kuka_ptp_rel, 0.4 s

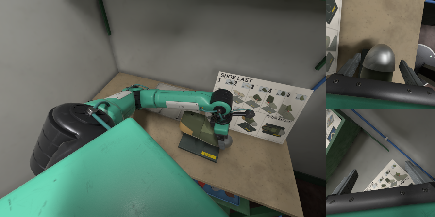R joints 12 31 -3 130 -146 38 48, 607 -243 381, 91 40 7, 34 -67 -66, 110. L joints 45 38 -56 118 -120 87 -1, 510 101 145, 14 -31 -94, -92 -40 -1, 90. Torso joints 725. Base. Head 47 49. Camera 107 57 692, 44 48 -76, 73 -68 0

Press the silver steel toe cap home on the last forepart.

R: PTP_REL {A1 0.02, A2 -0.03, A3 -0.01, A4 0.03, A5 -0.04, A6 0.06, A7 0.01}
L: PTP_REL {A1 3.01, A2 -2.30, A3 0.32, A4 0.17, A5 1.10, A6 3.13, A7 2.15}
L: GRIP(39.2)
